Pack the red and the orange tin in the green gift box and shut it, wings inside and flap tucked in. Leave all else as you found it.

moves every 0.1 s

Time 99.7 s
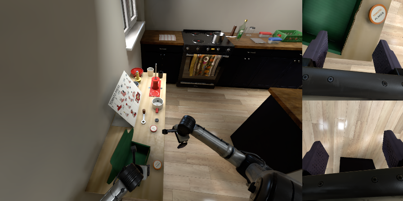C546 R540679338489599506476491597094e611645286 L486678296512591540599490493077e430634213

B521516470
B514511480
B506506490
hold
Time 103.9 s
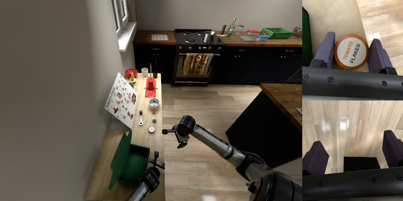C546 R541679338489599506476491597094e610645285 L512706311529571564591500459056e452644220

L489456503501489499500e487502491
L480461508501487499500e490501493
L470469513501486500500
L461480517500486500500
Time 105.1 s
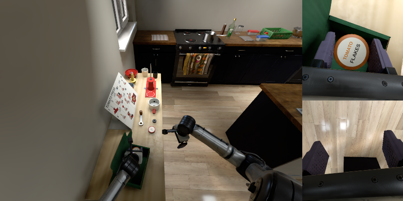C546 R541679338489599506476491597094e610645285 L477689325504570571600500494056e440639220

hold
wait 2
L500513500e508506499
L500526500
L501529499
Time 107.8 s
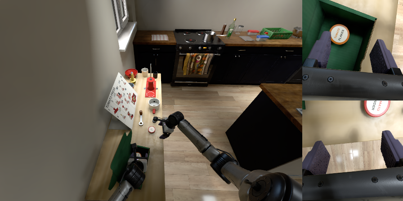C546 R516692360454589505500494600084e586654290 L484684312504571570600500494068e438643213

R460519536497511518500 L520483453
R465517532497509516500 L521485453e496514471
R471515527498508513500 L523484455
R483508516499505507500 L523484461
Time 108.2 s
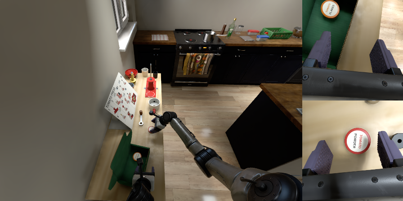C546 R501699373437577508514500599078e568654296 L493676292504571570600500494068e435648201

L520486469
L513493482
L505498494
hold
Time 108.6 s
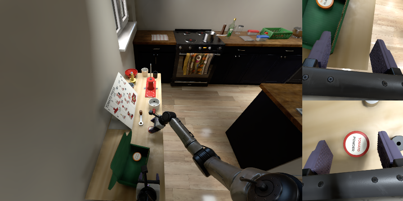C546 R501699374437577509514500599078e566654296 L497673285504571570600500494068e436650198

hold
R496513502
R492524503
R492524502
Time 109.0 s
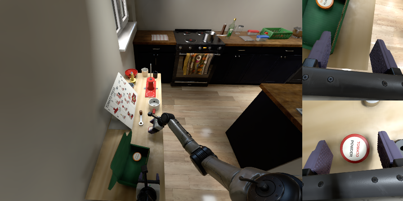C546 R499706374437577509514501599078e563653298 L497673285504571570600500494068e436650198

R495520501501500500484
R499515501
R500510501500500500500
hold
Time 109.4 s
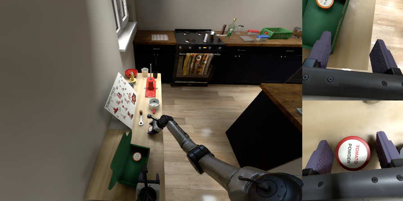C546 R498712375437577509514500599069e559652299 L497673285504571570600500494068e436650198

R500501500
hold
R500501499500500500486
hold
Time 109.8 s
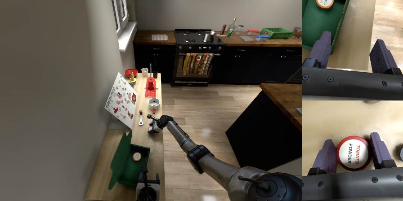C546 R498712375436577509514500599056e559652299 L497673285504571570600500494068e436650198

R500500500
hold
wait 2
R498487496500496500500
R495473490500492500500
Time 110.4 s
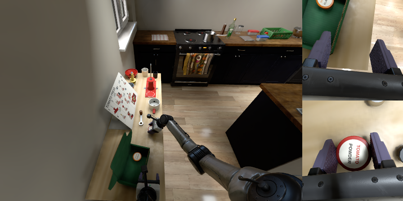C546 R497708374436577507510500599056e560653299 L497673285504571570600500494068e436650198

R491467479500487500500e515503495
R487468467500483500500e515503494
R486472459500481499500
R486475455499480499500
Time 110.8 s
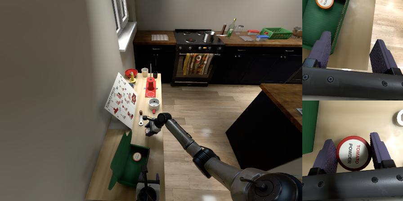C546 R492695359438578491486499599056e566655296 L497673285504571570600500494068e436650198

R487478454499479500500
R487481453499478500500
R487485452500478500500
R486488451500478501500
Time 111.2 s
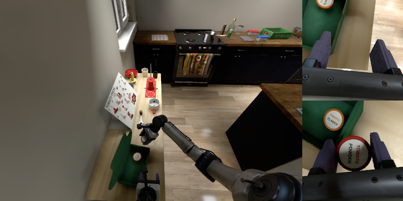C546 R486687338444578472455499589056e568656292 L497673285504571570600500494068e436650198

R485491450499479501500
R484493450499479500500
R482496451499480500500
R481499452499481501500
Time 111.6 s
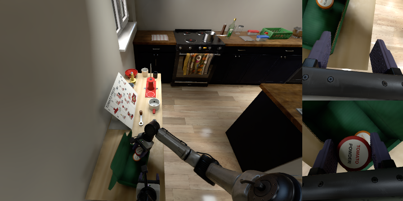C546 R479685317455578456430500572056e566658289 L497673285504571570600500494068e436650198

R480502453499482501500
R480506456499483500500
R482511464499484500500
R486514473499486500500
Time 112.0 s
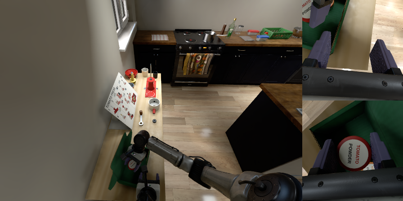C546 R471688299467577445414500552056e559659286 L497673285504571570600500494068e436650198

R493509485500491500500
hold
hold
R500500501
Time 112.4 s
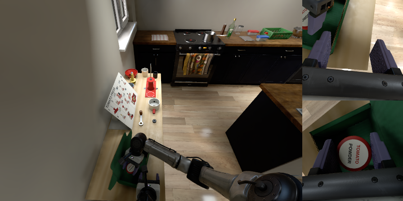C546 R470690297470577443412500547056e556659286 L497673285504571570600500494068e436650198

R500502500
R500513501
R502525501
R502528501
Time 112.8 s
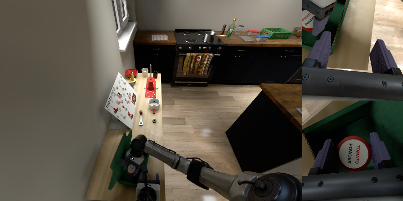C546 R470697297470577443412500547056e556660285 L497673285504571570600500494068e436650198

R501526501
R500523501
R500520501
R500517501
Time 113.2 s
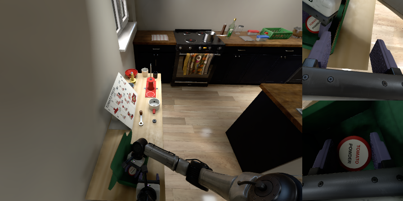C546 R470707298470577443412500547056e555660284 L497673285504571570600500494068e436650198

R500514500
R500510500
R501507500500500500512
R500504501
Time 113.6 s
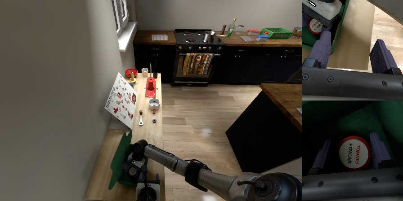C546 R470711298470577443412500547056e554660283 L497673285504571570600500494068e436650198

hold
R500500500
hold
hold
hold
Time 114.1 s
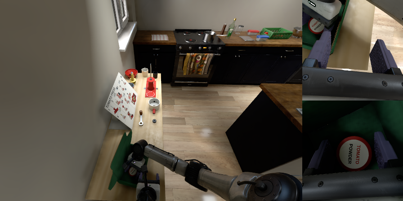C546 R470711298470577443412500547068e554660283 L497673285504571570600500494068e436650198

hold
R500484500500503500500 L490500496499493488500
R500468501500507500500 L479500491497485475500
R502466502499515501500 L472499489495481468500
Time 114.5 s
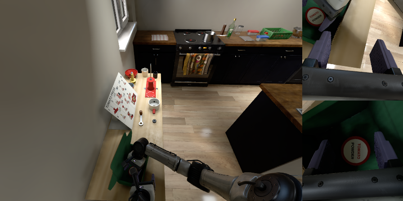C546 R470702298465577446416500554068e556660283 L492673283511572569597476509068e435652191

R504471505499524501500 L471497490495480465500e494507462
R509474510499529502500 L471495489495479464500e496506462
R511477514499529502495 L471494488495479464495e496504463
R512482521498529502500 L470493488495480464500e496501464
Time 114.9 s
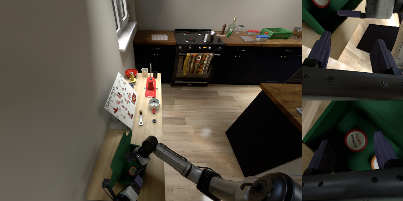C546 R474691303444575464445499584068e567663275 L479671278528566569563433539068e432653175

R511486528499529502484 L469494488495480464489
R511491534499529502500 L468495487495479464500
R510495539500529501480 L468498487495479465490
R509497544500529500500 L469500489495479465500
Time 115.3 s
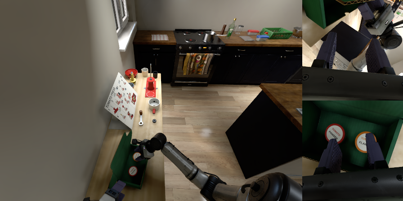C546 R479688319433573491486500599039e570665268 L465669273538554575505418556052e431653160

R508500546500529499491 L469501491495479464496e508502473
R506505539500526499500 L470503493495479464500
R505509527500521499500 L472505495495479465500
R502508514500513499500 L473506497495478465500
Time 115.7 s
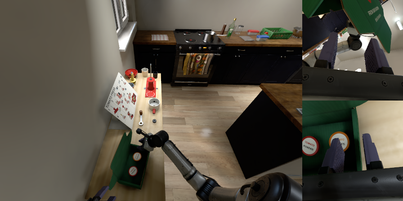C546 R482690333434574514521501598034e565666265 L452670270538539584445437554048e434654150

L475507499495479465500
R500500501 L477509501495479464500
L479510501495479465497
L483509501496481469500
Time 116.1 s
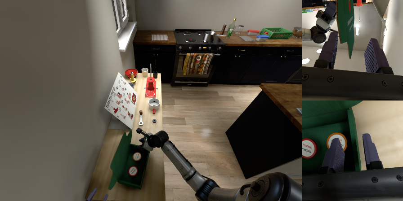C546 R482690334435574515523500597034e564666264 L442674270527528592408481533048e442657147

L487508501497485474497
L492505501498491485497
hold
L500500500500500500500
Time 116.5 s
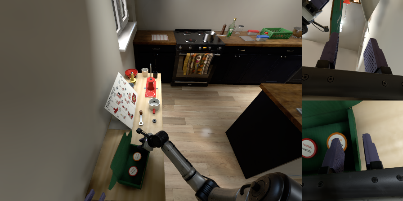C546 R482690334435574515523500597034e564666264 L439676270522526594403500523045e447659147

hold
L500500500
hold
hold
R500514501
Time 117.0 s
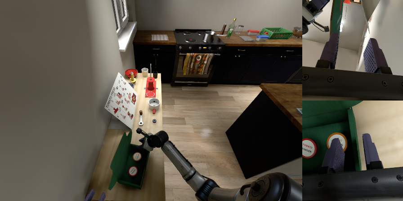C546 R482691334435574515523500597034e564666264 L439676270522526594403500523045e447659147

R500526502500500500483
R500525500
R500516500501500500473 L500500502
R500508500 L501499512e504504513
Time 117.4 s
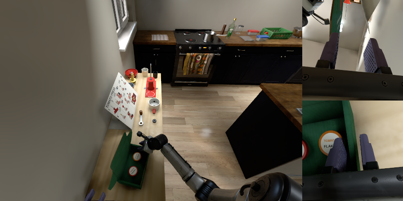C546 R482700334435574516523500597022e564666263 L439676271522526594403500523045e447659148

L502499522
L508500523
L514500516
L522500509
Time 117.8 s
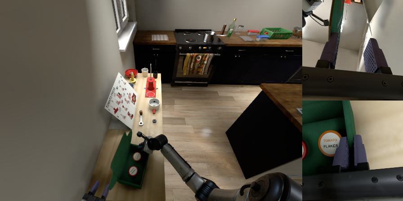C546 R482701334435574516523500597009e563666263 L443676279522526594403500523044e450662156

L527500506
L527500511
L523500518
L516500525
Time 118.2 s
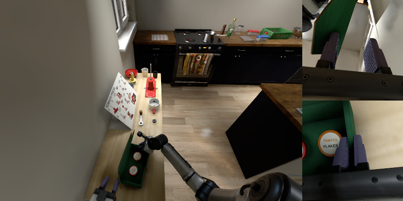C546 R483701335435574516523500597009e564666264 L454676284523526594403500523044e457664160

L511500530500500500473
L506500530
L503500527
L501501517
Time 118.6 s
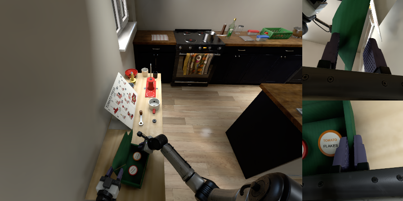C546 R482701335435574516524500597009e563666263 L456675296523525594403500524038e459665171

hold
hold
R500500499500499500525 L500500500500499500490
L500500501500500500491
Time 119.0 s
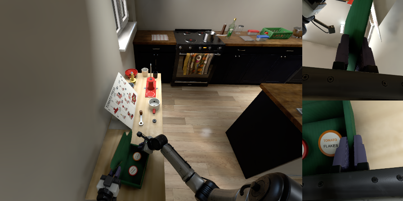C546 R482701334435574516523500597009e563666263 L456676297522526594403500523011e459664173

L500500500500500500492
hold
L500500500
hold
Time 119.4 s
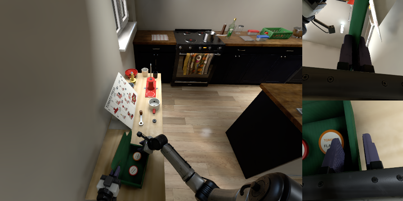C546 R482701334435574516523500597034e563666263 L456676297522526594403500523007e459664173

hold
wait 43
R500497500
R500483501500501500500e502499503
R499468502499502500500e501499505 Le505501501
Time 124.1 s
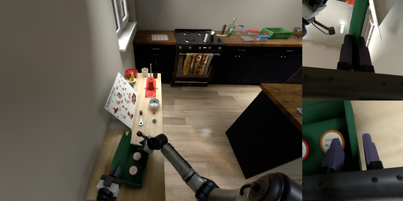C546 R482698334435574516523500597034e564666264 L456676297522526594403500523007e459664173

R497459507499503500500
R494455513500504500500
R492456521500505500500
R491460527500505501500
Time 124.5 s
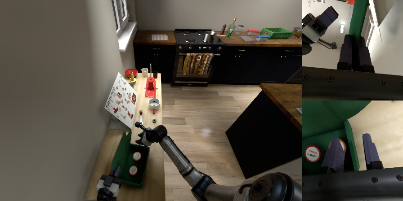C546 R480679340436575519529500596034e559665269 L456676297522526594403500523007e460665173

R488463531500505500500
R482467531500505499500e475488532
R472475527500505499500e470486529
R464484522499505498500e465485523
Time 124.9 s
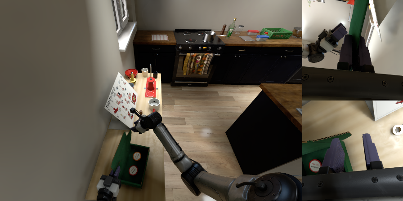C546 R472665353438575524536500593034e548660282 L456676297522526594403500523007e460665173

R463497516499505498500e463487511
R469506512500505499500e462491498
R483507505500504499500e475496493
R495503500
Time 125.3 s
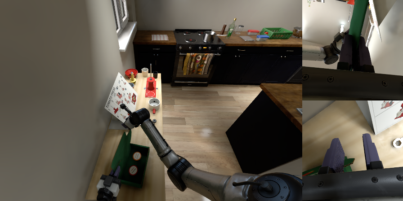C546 R459665358442577527542501591034e534655284 L456676297522526594403500523007e460665173

hold
hold
hold
R499500500
R499507501500499500500
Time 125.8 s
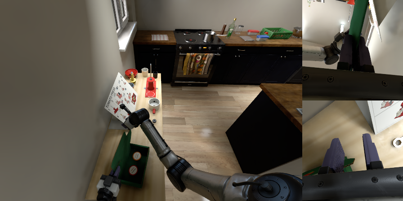C546 R459665358442577527543500590034e533655284 L456676297522526594403500523007e460665173

R498519501500498500500
R503522499500498500500
R513516497
R522508494500499500500
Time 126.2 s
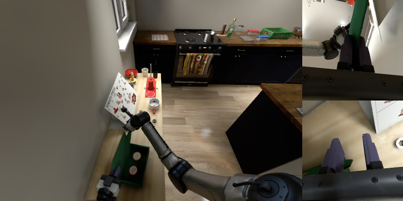C546 R461673358441577526541500591034e536657282 L456676297522526594403500523007e460665173

R526503489
R525502482e523511484
R520502475
R512502471
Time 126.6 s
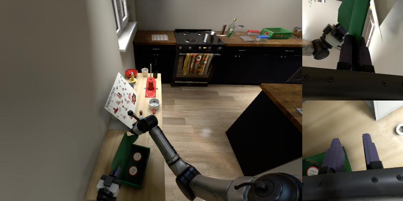C546 R471673351441577526540500591034e544661276 L456676297523526594403499524007e460665173

R504501470
R501502476500500501500 L501500500500499502500
R505503487501500502500 L504500499501499506500
R511505495501500504500 L509501499502499511500
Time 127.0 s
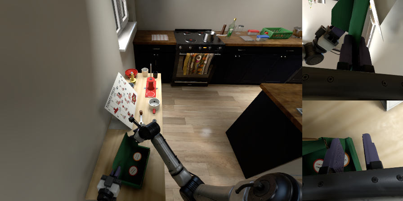C546 R473674341440576526540500591034e547664267 L457676296522526594403495524007e460665172

R514508497501500505500 L512502499503499515500
R516511496501499506500 L514503499503499518500
R516514495501499506500 L514504498504499520500
R515516496501500506500 L515506498504500520500
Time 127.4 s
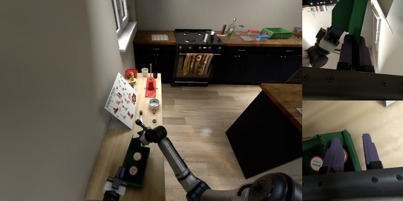C546 R480678340434570527540502592034e554666262 L462677295515525596407470522007e465666170

R513517496501500506500e520502488 L514507498504500520500
R512518496502500506500 L514508499504499520500
R511519496502500506500 L514510499504499521500
R508519496501500506500 L513510499503500520500
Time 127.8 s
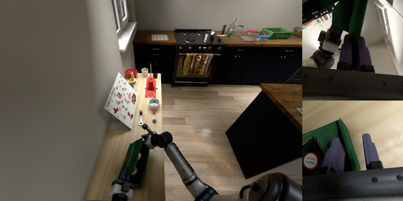C546 R485686339428563529540504591034e562667257 L468680294507522597421442519007e471666168

R506518498501499506500 L510510499503500519500
R510510500 L508508499503500514500
R520495502501498500500
R529482497501497498500
